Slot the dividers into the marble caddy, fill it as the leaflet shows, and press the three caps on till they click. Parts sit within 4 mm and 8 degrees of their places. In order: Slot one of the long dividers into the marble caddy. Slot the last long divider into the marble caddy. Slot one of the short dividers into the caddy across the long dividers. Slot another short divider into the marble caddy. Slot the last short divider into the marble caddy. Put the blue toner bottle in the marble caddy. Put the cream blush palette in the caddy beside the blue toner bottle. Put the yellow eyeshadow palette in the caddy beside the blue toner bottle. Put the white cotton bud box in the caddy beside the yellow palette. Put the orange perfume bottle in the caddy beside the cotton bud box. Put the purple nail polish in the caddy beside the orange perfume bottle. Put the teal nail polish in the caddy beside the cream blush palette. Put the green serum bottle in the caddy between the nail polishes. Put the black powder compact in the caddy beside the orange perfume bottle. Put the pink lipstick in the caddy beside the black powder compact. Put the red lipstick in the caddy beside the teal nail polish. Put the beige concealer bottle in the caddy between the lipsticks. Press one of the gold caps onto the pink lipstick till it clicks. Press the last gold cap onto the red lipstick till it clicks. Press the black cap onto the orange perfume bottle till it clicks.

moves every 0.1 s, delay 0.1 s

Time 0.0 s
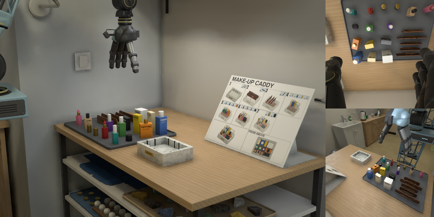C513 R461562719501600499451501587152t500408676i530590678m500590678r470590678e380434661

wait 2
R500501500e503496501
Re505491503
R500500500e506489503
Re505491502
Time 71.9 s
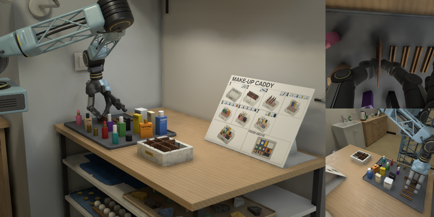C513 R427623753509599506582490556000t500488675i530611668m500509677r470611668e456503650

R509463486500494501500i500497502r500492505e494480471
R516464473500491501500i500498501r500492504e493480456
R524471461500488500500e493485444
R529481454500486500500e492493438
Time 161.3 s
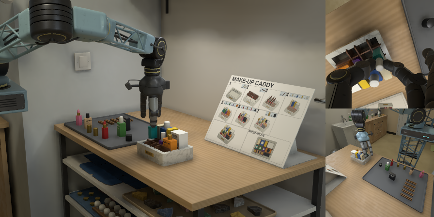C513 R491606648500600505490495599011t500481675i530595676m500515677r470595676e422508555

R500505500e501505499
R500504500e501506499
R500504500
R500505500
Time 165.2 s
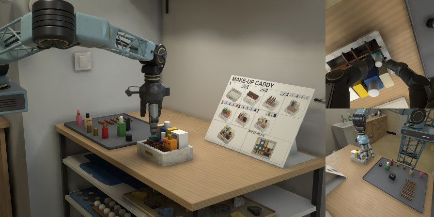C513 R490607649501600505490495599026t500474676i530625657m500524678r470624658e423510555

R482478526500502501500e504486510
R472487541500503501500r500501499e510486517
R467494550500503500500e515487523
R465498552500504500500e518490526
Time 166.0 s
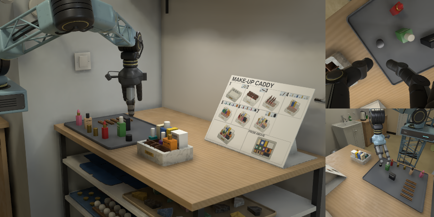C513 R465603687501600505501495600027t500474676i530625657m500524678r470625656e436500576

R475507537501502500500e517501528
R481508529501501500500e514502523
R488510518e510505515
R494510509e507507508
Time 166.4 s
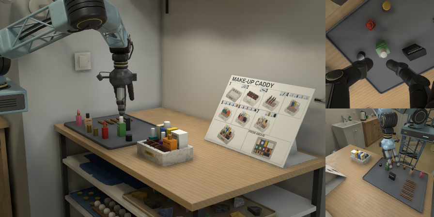C513 R456606700501600506503494600027t500474676i530625657m500524678r470625656e442500587

R498507503
hold
hold
R500500500500501500500
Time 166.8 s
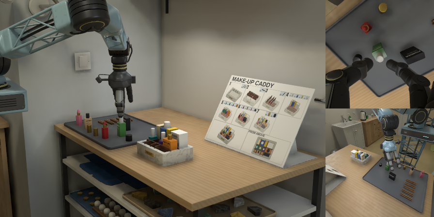C513 R456608701500600506503494600027t500474676i530625657m500524678r470625656e443502587

hold
hold
R499502501500501500500
R499506502500503500500
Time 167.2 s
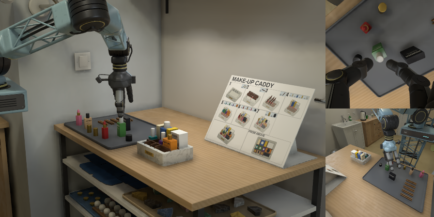C513 R456609701501600506504494600027t500474676i530625657m500524678r470625656e443502588

R499511502
R500514501
R500512500e504509500
R500507500
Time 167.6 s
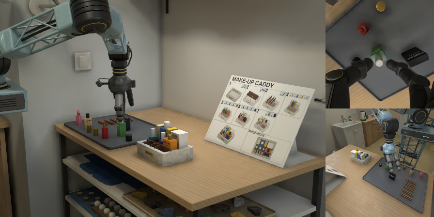C513 R455614702500600506506494600027t500474676i530624657m500524678r470625656e445504589

hold
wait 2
Rt500503500m500496500
Rt500504500m500494500
Rt500504500
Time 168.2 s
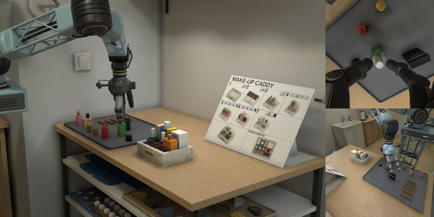C513 R455615702501600506506494600022t500476676i530624657m500521678r470625657e445505589

Rt500504500m500494499
Rt500504500m500494499
Rt500504500m500495500
Rt500501500m500498499r500499501
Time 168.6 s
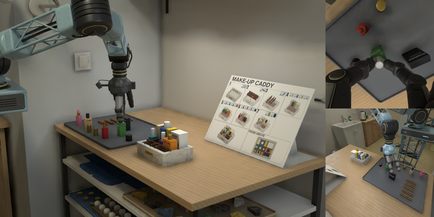C513 R455614702501600506506494600015t500479676i530624657m500517679r470625657e445505589

Rt500504498i500498502m500492497r500497503
Rt500507497i500494505m500487494r500493506
Rt500509496i500492506m500485494r500492507
Rt500509497i500492506r500492507
Ri500492506r500492506
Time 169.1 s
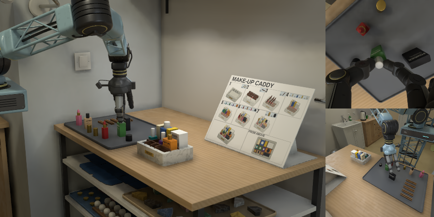C513 R456615701501600506506494600013t500480675i530618663m500516678r470619662e445505589

Ri500492505r500492506
Ri500492505r500493505
Ri500492505r500493505
R500496500i500492505r500496502
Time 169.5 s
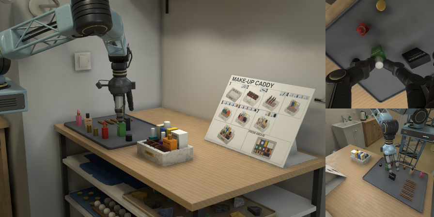C513 R455615701501600506506494600013t500480675i530609669m500516678r470610669e445505589

R500489499i500492505
R504482494i500492504
R509477486500499500500i500493503r500504498e488491484
R516476476e483493475
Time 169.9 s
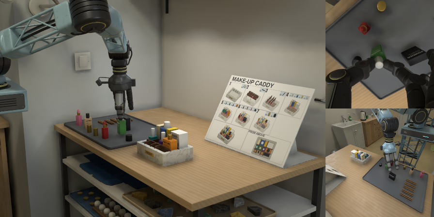C513 R457608699501600506505494600013t500480675i530598675m500516678r470602674e442501585

R522475467500498501500i500496502e479493469
R526475461500497501500e477495467
R528476457500497500500e475495467
R530476455500497500500e475496469
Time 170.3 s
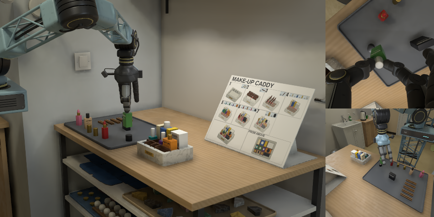C513 R467598685500600507502493600012t500480675i530595676m500516678r470605672e432499571

R530477454499497500500e477498472
R531478455499497500500e479499476
R531479455500497500500e480499479
R532480454500497500500e482501481
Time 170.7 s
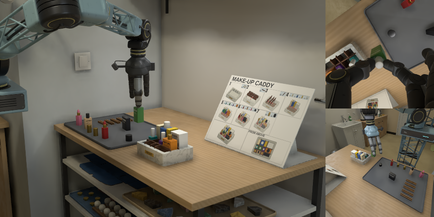C513 R480588664500600507497493600012t500480675i530594676m500516678r470605672e422498560

R532485452499497500500e485504483
R529499457499498499500e490508486
R523516466499499499500e496514489
R515527478499499499500e501517493
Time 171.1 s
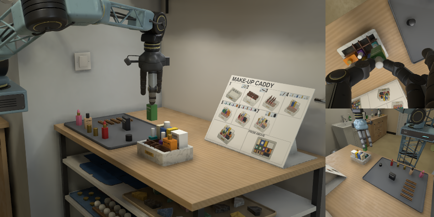C513 R493585645499600507494493600012t500480675i530594677m500516678r470605672e417503553

R507531491e504516497
R501526499e505512499
R499519501
R500511500
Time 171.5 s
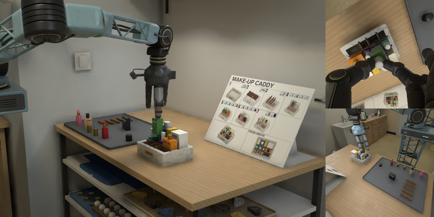C513 R496597640500600506493494600012t500480675i530594677m500516678r470605672e419509552

R500505501500500500500
hold
hold
hold
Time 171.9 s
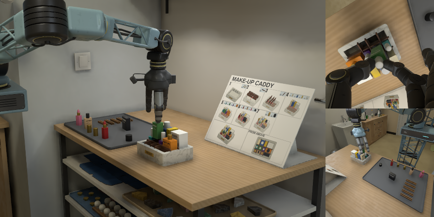C513 R496599641500600506493494600012t500480675i530594677m500516678r470605672e419509552

R499500500
R500502500499500500500
R500503499499501500500
R500504500
R500505500
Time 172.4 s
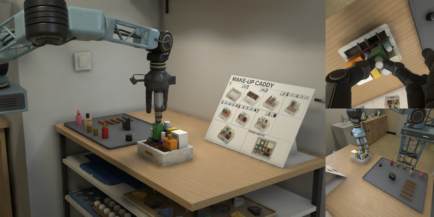C513 R495600640500600506494494600012t500480675i530594677m500516678r470605672e419509552

R500505500
R500505500
R499505500
R500505500
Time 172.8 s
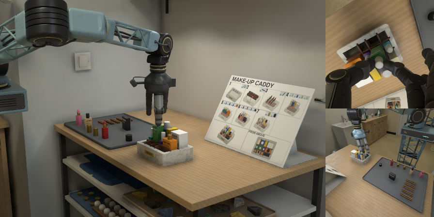C513 R495603640500600506493494600012t500480675i530594677m500516678r470605672e420510552

R500505500
R500505500e501506499
R500505500
R500505500
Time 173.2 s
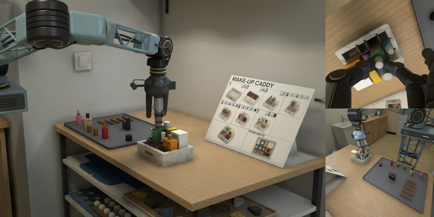C513 R496605640500600506494494600012t500480675i530594677m500516678r470605672e420512552

R500505500
R500505500
R500505500
R500505500
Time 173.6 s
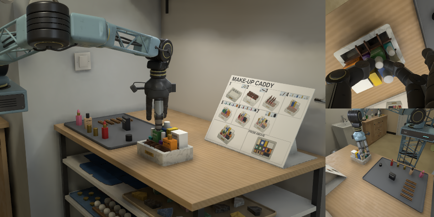C513 R496607640500600506493494600012t500480675i530594677m500516678r470605672e421513552

R500505500
R499504500
hold
hold
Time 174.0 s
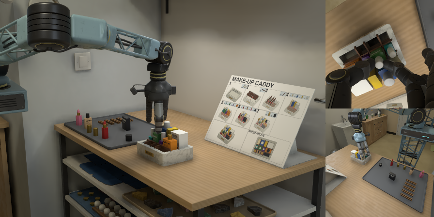C513 R495609640500600506493494600013t500480675i530594677m500516678r470605672e421513552

hold
Rt500505499m500493498r500501499
Rt500501500m500499500r500501500
Rt500499500m500501500
Rr500502499
Rt500499499m500500499
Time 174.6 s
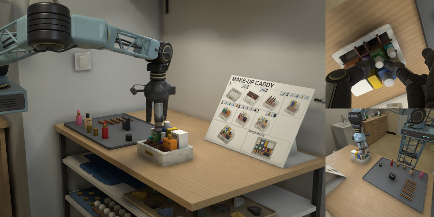C513 R495609640500600506493494600016t500478676i530594677m500518678r470605672e421513552

Rt500499499m500501499r500499501
Rt500498500m500502500r500499500
Rt500498500
Rt500499500i500502499r500502499
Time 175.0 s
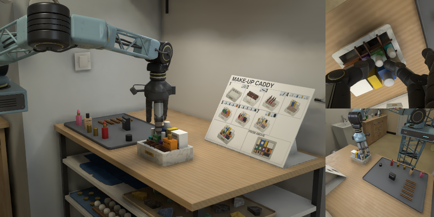C513 R495609640500600506493494600018t500477675i530594677m500519678r470602674e421513552

Ri500515492m500502500r500512492
Ri500520489m500502500r500519486
Ri500523486m500502500r500515489
Ri500516489r500509493
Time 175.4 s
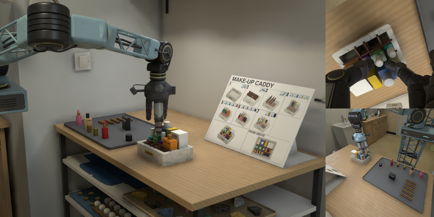C513 R495609640500600506493494600021t500477675i530613667m500521678r470613667e421513552

R500496501t500496500i500511491m500504500r500506495
R500489501500501500500t500492500m500508500r500505496e499497500
R498481504500505500500t500489500i500504497m500511500e498491502
R495475511500512500500t500488500i500505496m500512500r500505496e498483505
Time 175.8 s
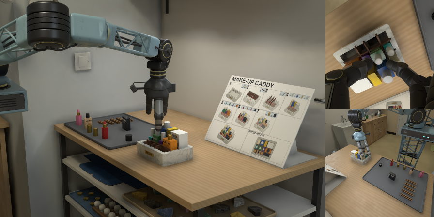C513 R495603642500600506499494600037t500469675i530622659m500529678r470616665e420511552

R491476522499519500500t500488500i500504496m500512500r500505496e502477511
R485485533499526501500t500488500i500501499m500511500r500505496e507476517
R483493539500529501500i500501499r500505496e510478521
R483498537500530500500r500505495e511480523
